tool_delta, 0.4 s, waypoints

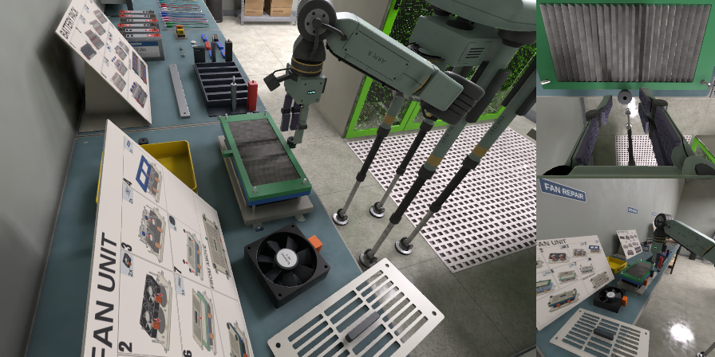R 99 386 565, 0 100 0, -31 0 95, 42. Base. Camera 513, 7 70 71, 100 -9 0

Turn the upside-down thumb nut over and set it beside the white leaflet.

R500500520500500500500 B500500500
